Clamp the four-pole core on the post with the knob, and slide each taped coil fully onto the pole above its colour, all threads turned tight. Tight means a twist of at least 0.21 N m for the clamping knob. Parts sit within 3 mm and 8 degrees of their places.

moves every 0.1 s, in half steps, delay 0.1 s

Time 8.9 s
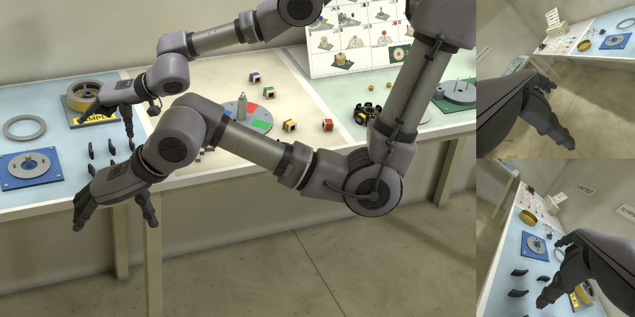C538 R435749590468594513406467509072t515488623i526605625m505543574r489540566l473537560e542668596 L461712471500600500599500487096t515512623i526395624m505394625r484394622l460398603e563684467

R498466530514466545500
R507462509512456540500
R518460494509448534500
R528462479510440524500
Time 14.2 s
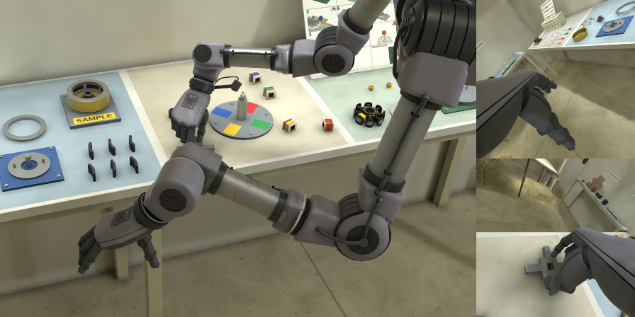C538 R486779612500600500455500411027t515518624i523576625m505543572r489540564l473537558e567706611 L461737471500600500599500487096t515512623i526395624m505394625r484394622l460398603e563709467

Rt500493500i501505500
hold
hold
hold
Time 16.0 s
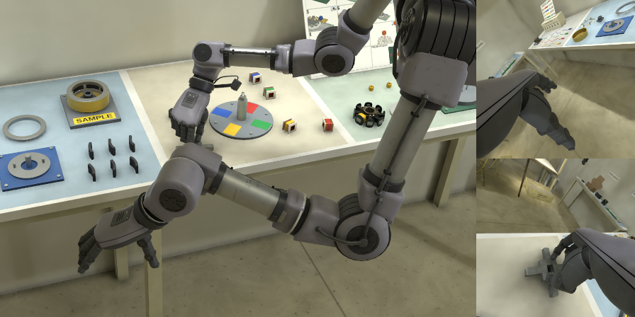C538 R486778612500600500455500411018t513523624i522567625m505543570r489540562l473537557e567706611 L461737471500600500599500487096t515512623i526395624m505394625r484394622l460398603e563709467

Rt505530490i498471487m500500497r500500497l500500498
Rt504523493i498477491m500500497r500501497l500500498
R504504502t504520495i498480493
R504498500t503515497i499487496m500500502r500500502l500500501
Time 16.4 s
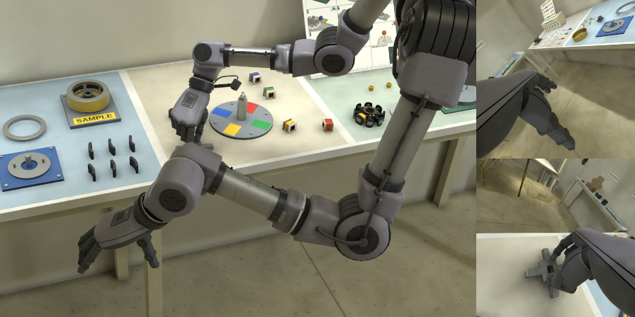C538 R486778612500600500455500411018t513522624i522566625m505544566r488541558l473537554e567706611 L461737471500600500599500487096t515512623i526395624m505394625r484394622l460398603e563709467

R503494499t503505500i500499500m500500506r500499506l500500504
R500490500t502497501i500507501m500500506r500498507l500500505
R497488501t502492500i501512500m500500505r500500505l500500504
R500494500t501487500i501515500
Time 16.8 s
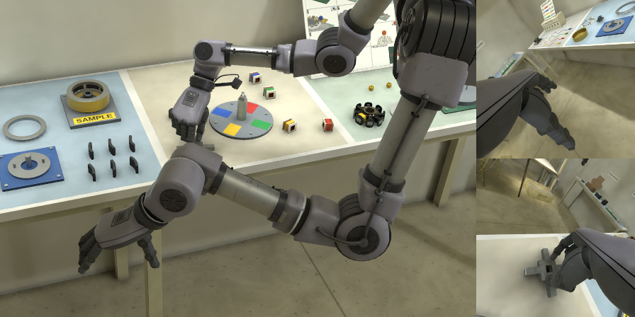C538 R486777612500600500455500411020t515522625i523570626m505543572r489539564l473537558e567707611 L461737471500600500599500487096t515512623i526395624m505394625r484394622l460398603e563709467

Rt500488500i501512500
Rt500490500i501509500
hold
hold
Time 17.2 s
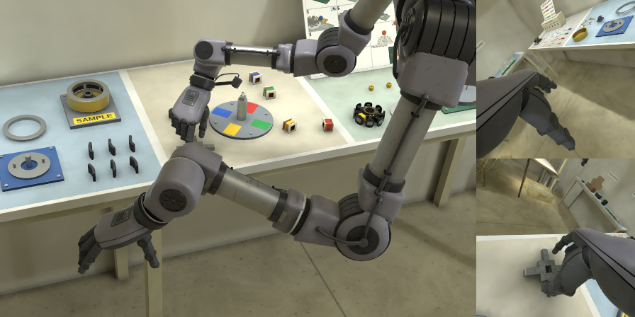C538 R487776612500600500455500411042t515507625i524586626m505543574r489540566l473537559e568707611 L461737471500600500599500487096t515512623i526395624m505394625r484394622l460398603e563709467

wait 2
R497504501
R497510501
R499512502
R500510500
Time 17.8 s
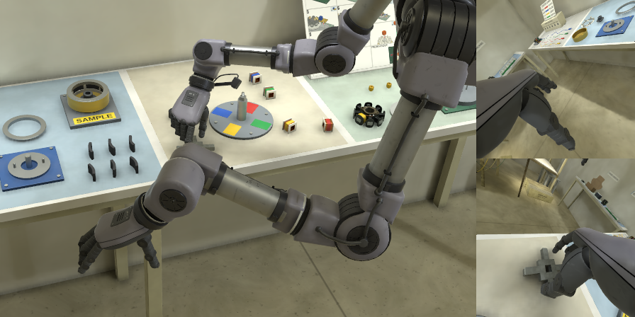C538 R486777612500600500455500411045t515506624i524587625m505543574r489540566l473537559e567706611 L461737471500600500599500487096t515512623i526395624m505394625r484394622l460398603e563709467

R500508500
R500510500500502500500
R500510500
R500510500
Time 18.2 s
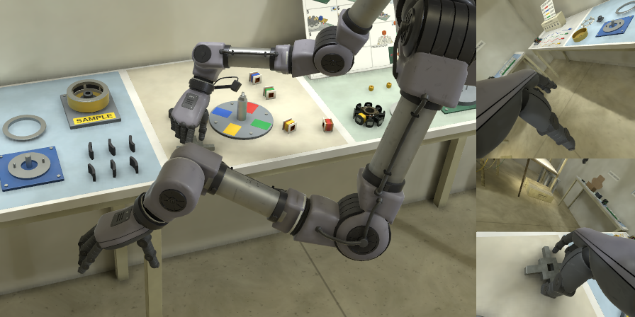C538 R486779612500600500455500411045t515506624i524587625m505543574r489540566l473537559e566706611 L461737471500600500599500487096t515512623i526395624m505394625r484394622l460398603e563709467

R500510500
R500510500
R500500500
Rt499501500
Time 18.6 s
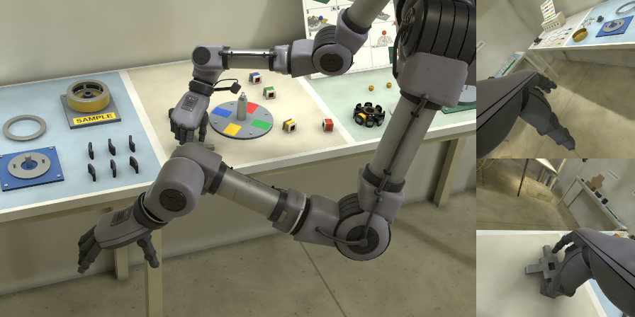C538 R486781612500600500454500411045t516505624i524587625m505543574r489540566l473537559e566706611 L461737471500600500599500487096t515512623i526395624m505394625r484394622l460398603e563708467

hold
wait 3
Rt500502500i500496500
Rt500505500i499493500
Rt500508500i499490500
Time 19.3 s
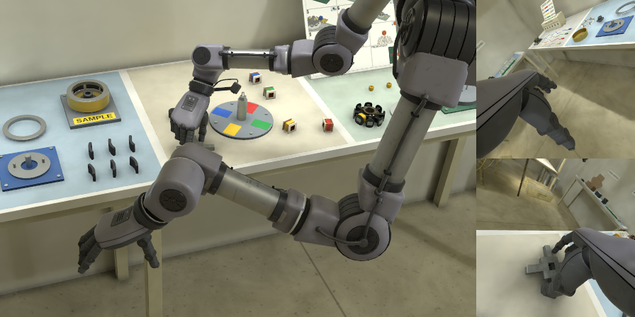C538 R486781612500600500454500411043t515506624i524585625m505543574r489540566l473537559e566706611 L461737471500600500599500487096t515512623i526395624m505394625r484394622l460398603e563709467

Rt500510500i499489500
Rt500509500i499489500
Rt500509500i499490500
Rt500500499i500497500
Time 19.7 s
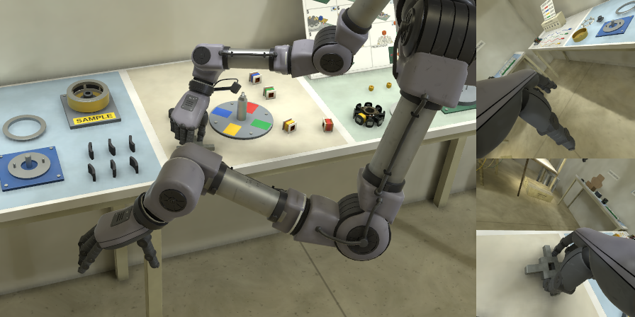C538 R486780612500600500454500411029t515515625i523574626m505543574r489540566l473537559e566706611 L461737471500600500599500487096t515512623i526395624m505394625r484394622l460398603e563709467

Rt501517497i499482495m500500498r500500498l500500498
Rt503532492i498468488m500500497r500500497
Rt504539488i497463483m500500497r500500497l500500497
Ri497464484m500500497r500500497
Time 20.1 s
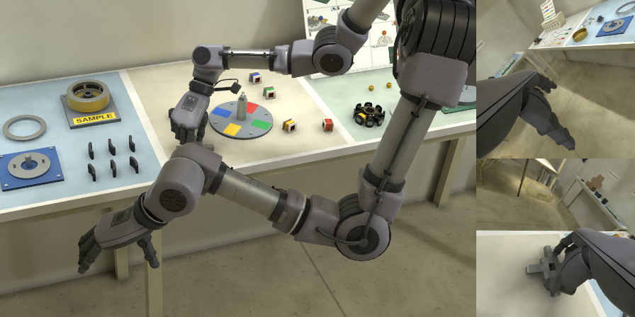C538 R486781612500600500454500411025t514517624i523571625m505543572r489540563l473537558e566706611 L461737471500600500599500487096t515512623i526395624m505394625r484394622l460398603e563709467

Rt506542485i497460481m500500497r500500497l500500498
Rt506536489i497465486m500500497r500500497l500500498
Rt507528493i498472490m500500497r500501497l500500498
Rt507519497i498480495m500500497r500501497l500501498
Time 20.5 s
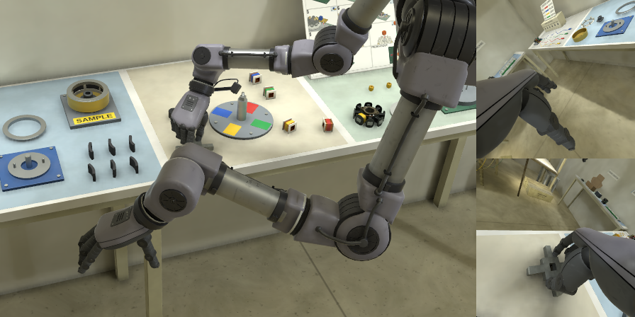C538 R486781612500600500454500411024t511518624i523571625m505543568r489540560l473537555e566706611 L461737471500600500599500487096t515512623i526395624m505394625r484394622l460398603e563709467

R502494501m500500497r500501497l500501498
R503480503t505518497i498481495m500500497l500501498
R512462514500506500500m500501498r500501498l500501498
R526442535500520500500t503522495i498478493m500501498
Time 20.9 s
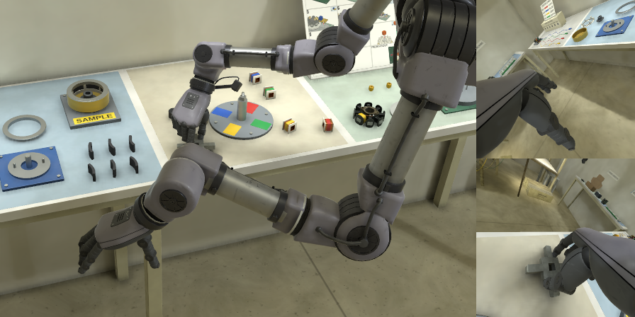C538 R487778613500600500454500411026t515516624i523571626m505544564r488542556l473539552e567706611 L461737470500600500599500487096t515512623i526395624m505394625r484394622l460398603e563709467

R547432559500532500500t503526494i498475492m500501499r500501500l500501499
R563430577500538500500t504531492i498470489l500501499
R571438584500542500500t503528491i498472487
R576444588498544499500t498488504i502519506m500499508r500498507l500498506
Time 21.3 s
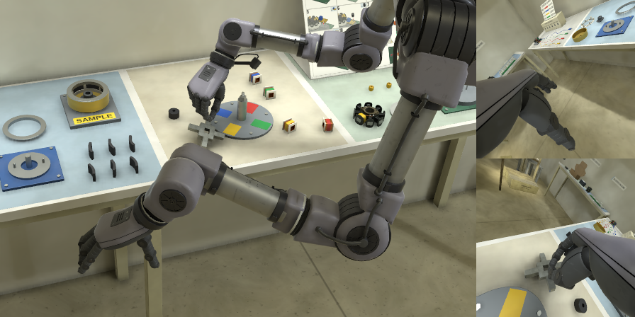C538 R497764626500600500435500424000t517539620i521548619m505545563r488543556l472540551e584709621 L461737471500600500599500487096t515512623i526395624m505394625r484394622l460398603e563709467

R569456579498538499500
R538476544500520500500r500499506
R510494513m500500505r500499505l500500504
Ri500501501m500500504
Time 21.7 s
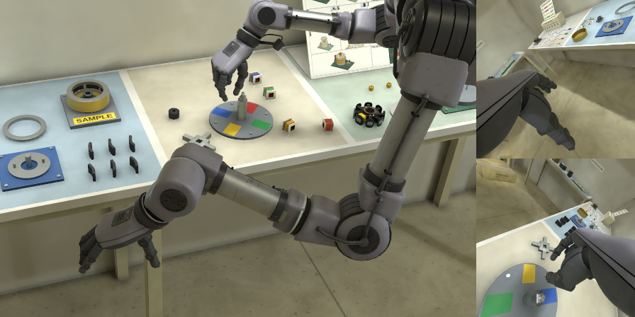C538 R508756638500600500420500440014t515527624i522567625m505544571r489541563l473538557e604702638 L461737471500600500599500487096t515512623i526395624m505394625r484394622l460398603e563709467

Rl500500502
hold
R495500496500502500500t500496500i501504500
R488498486t500492501i501507500
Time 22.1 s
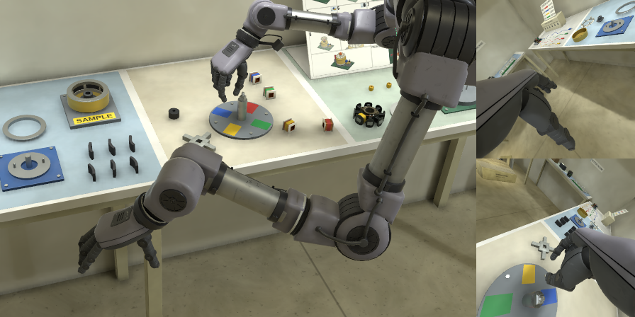C538 R508756638500600500420500440015t515526624i522568626m505544574r489540566l473538559e604702638 L461737471500600500599500487096t515512623i526395624m505394625r484394622l460398603e563709467

R476506475500508500500t500489501i501510500
R462522462500514500500t500489500i501510500
R449536450500520500500t500489500i501511500
R447544445500522500500t500491500i501509500
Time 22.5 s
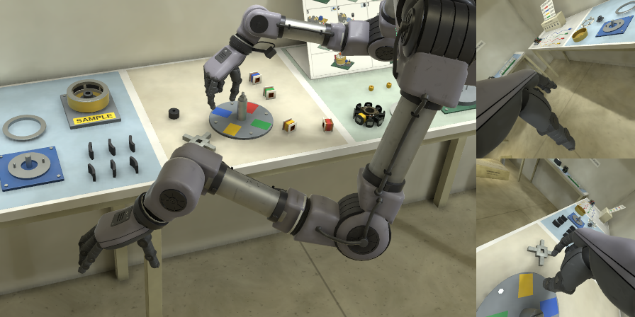C538 R502759632500600500416500446033t515513625i523580626m505544574r489540566l473538559e600706630 L461737471500600500599500487096t515512623i526395624m505394625r484394622l460398603e563709467

R448546448500524500500
R453548452502522501500
R464542463502516501500
R477532477502508501500
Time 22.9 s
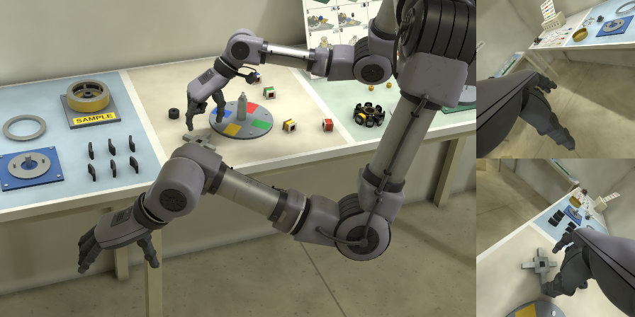C538 R491769621500600500408500460044t515506625i524587626m505544574r489540566l473538559e590711612 L461737470500600500599500487096t515512623i526395624m505394625r484394622l460398603e563709467

R489520491502504501500
R495510496
hold
hold
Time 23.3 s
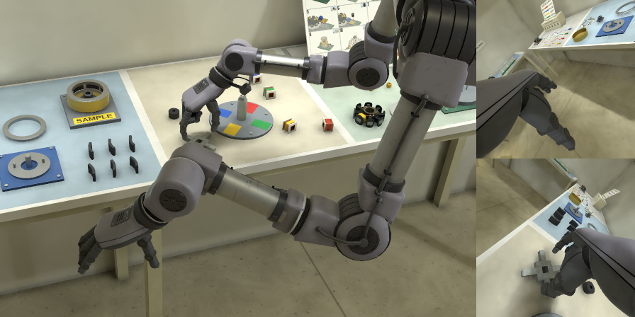C538 R489773619500600501407500463045t515506625i524587626m505544574r489540566l473538559e586712607 L461737471500600500599500487096t515512623i526395624m505394625r484394622l460398603e563709467

hold
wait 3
R500512500
R499524497t500499500i500499500
R499530497t500501500i500498500
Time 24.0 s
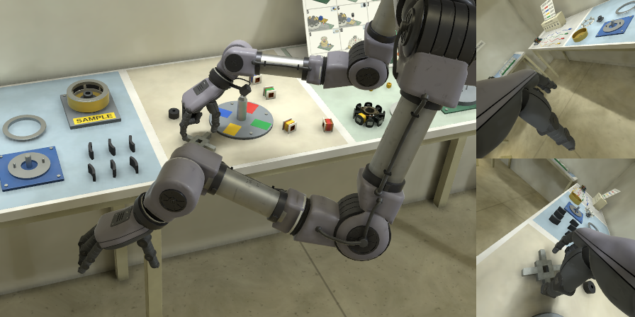C538 R489775619500600501407500463045t515506625i524587626m505544574r489540566l473538559e586712607 L461737471500600500599500487096t515512623i526395624m505394625r484394622l460398603e563709467

R498528499t500509500i499490500m500500498r500500498l500500499
R500522500t500501500i500498500m500500501r500501500l500499500
R500516500t500502500i500497500m500500501l500500501
R501510498t500503500i500497500m500500501r500500501l500500501
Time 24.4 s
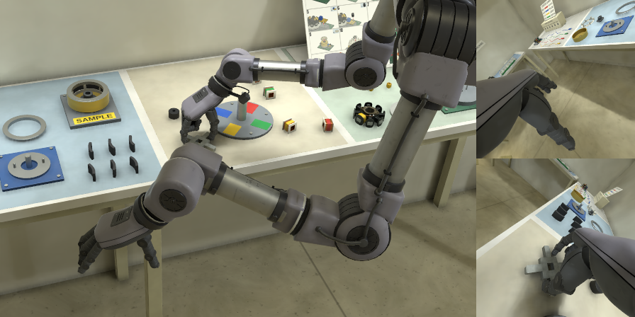C538 R489780619500600501407500463038t515510625i524581626m505543574r489540566l473537559e585712606 L461737471500600500599500487096t515512623i526395624m505394625r484394622l460398603e563709467

Rt500508500i499492500
R500502500498500499500t500509500i499490500
R502502501t500509500i499489500
R502502501500500500500t500496500i499494500
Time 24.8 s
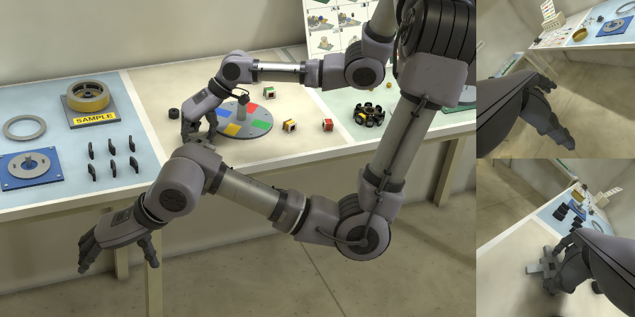C538 R488780619500600500407500463029t515515625i523574626m505544574r489540566l473538560e584712606 L461737471500600500599500487096t515512623i526395624m505394625r484394622l460398603e563709467

Rt501512498i499485496m500500498r500500499l500500499
Rt503529492i498471489m500500497r500500497l500500497
Rt504543485i497462482m500500497
Ri497464483m500500497r500500497l500500497
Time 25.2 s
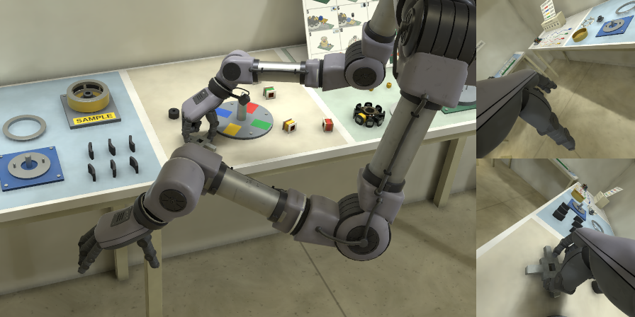C538 R489781619500600500407500463026t514516624i523570625m505544572r489540564l473538558e584712606 L461737471500600500599500487096t515512623i526395624m505394625r484394622l460398603e563709467

R500498500t506544484i497461481m500500497r500500497l500500498
R502484501t509542485m500500497r500500497l500500498
R503464503t510539487i497463483m500500497r500500497l500500498
R514438519500496500500t510536489i497466486m500500497r500501497l500500498
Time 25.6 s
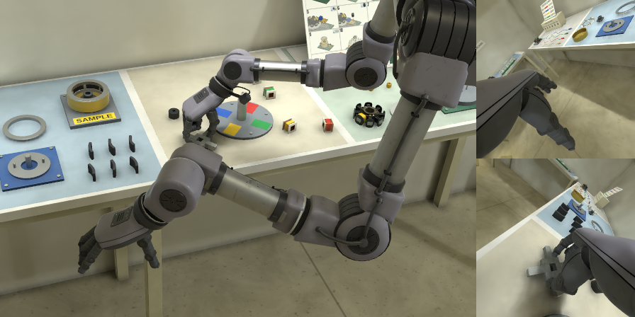C538 R489779619500600500407500463024t511518624i523570625m505544568r489540561l473538555e585712606 L461737470500600500599500487096t515512623i526395624m505394625r484394622l460398603e563709467

R532424537500494500500t508533491i497469488m500500497l500501498
R548420557500492500500t507530492i498471489m500500497r500501498l500501498
R559428566500490500500t506528493i498473490m500500497r500501498l500501498
R566438571500490500500t506526494i498474491m500501498
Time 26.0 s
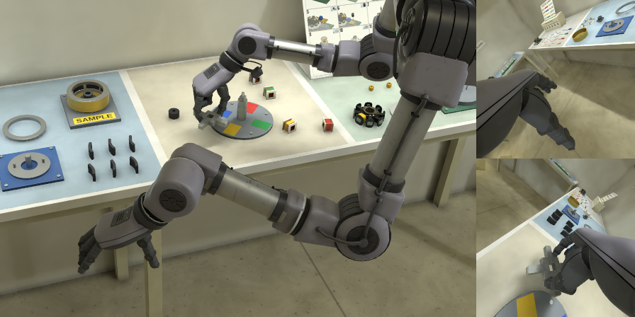C538 R497764628500600500409500459025t514517624i523571626m505544564r488541557l473538553e594711615 L461737471500600500599500487096t515512623i526395624m505394625r484394622l460398603e563709467

R571448573498490499500i498475492r500501499l500501499
R569464573498490499500i498474491r500501499
R563476568500492500500t504530492i497472490l500501499
R544496549t504532492i497470489
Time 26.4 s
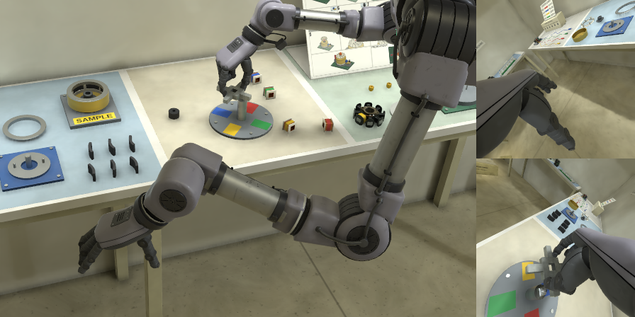C538 R511754643500600500412500452026t515517624i523571626m505545563r488543556l472539551e609700640 L461737471500600500599500487096t515512623i526395624m505394625r484394622l460398603e563709467

R527510529t504533491i497469488
R510512513t505533490i497468487
R504504506t506533491
R501500503i497469488
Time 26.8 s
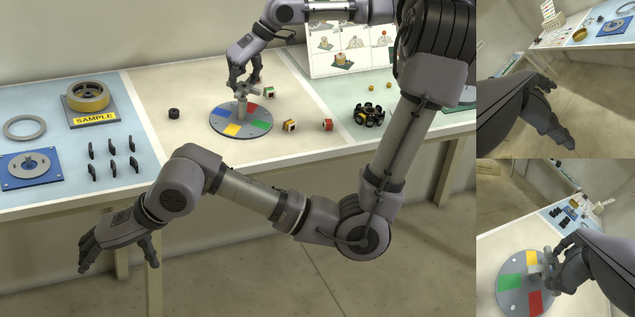C538 R516756648500600500413500451026t513517624i523570626m505545563r488543556l472540551e615692650 L461737470500600500599500487096t515512623i526395624m505394625r484394622l460398603e563709467

hold
hold
Rt506531491
hold
hold
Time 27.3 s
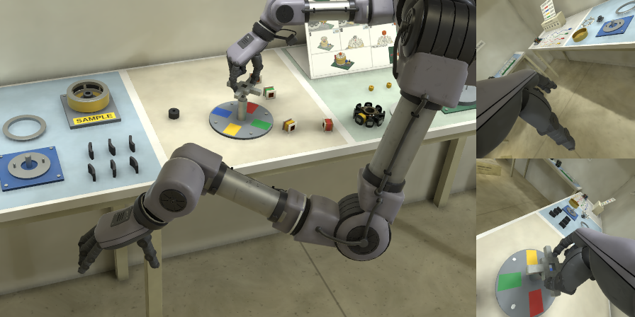C538 R516756649500600500413500451026t514517624i523570626m505545563r488543556l472540551e615692650 L461737471500600500599500487096t515512623i526395624m505394625r484394622l460398603e563709467

R498500499500498500500
R498502499
R496502498500496500500
R497502497
